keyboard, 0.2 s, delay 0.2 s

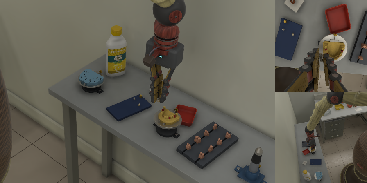R 104 824 1016, 0 100 1, 86 1 -51, 8. Camera 947, 3 63 78, 100 -5 0

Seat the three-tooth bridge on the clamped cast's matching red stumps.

> d1 f2 q2 x2
